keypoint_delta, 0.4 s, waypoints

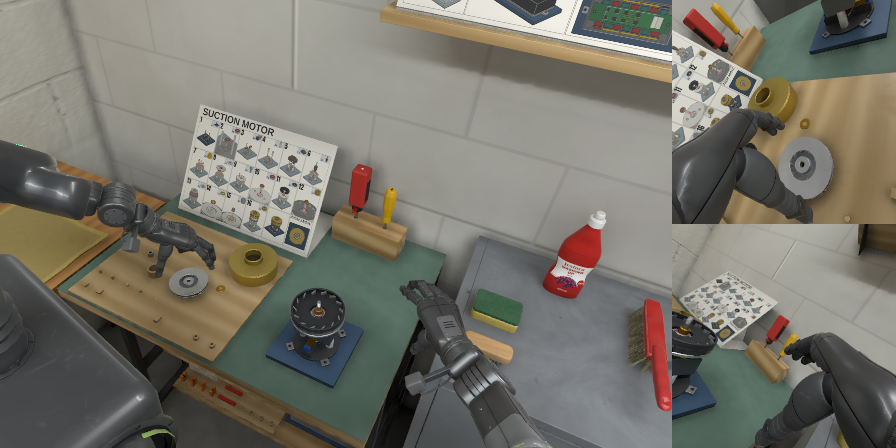R 194 716 579, -23 76 61, -16 -64 75, 96, tips 15 -12 123, 21 106 124, 4 106 125, -13 107 122, -28 104 102. L -298 802 769, 0 100 0, -94 0 -33, 96, tips 15 12 123, 23 -106 124, 6 -106 125, -10 -40 66, -21 -39 59. Base. Camera 868, 4 64 77, 100 -7 0

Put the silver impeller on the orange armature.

R500500500t500500500r500500500 L503539497t500499500i500500501m500501500r500500500l500500500 B500500500
